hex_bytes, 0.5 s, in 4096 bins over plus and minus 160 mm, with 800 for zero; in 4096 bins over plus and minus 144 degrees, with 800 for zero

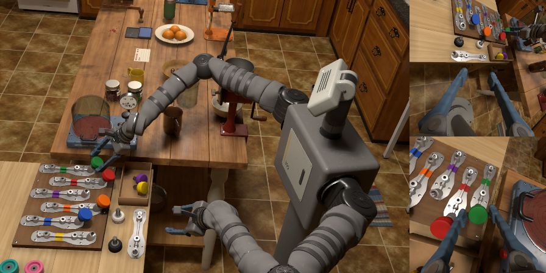R -303 1327 1368, -61 79 -3, -43 -29 86, 56. L 10 1224 1010, -52 70 48, 27 -40 87, 53. Camera 1346, 6 65 76, 100 -9 0

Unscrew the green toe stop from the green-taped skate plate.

7F980B8137DE7F0B6F8BE80080380280080080091A
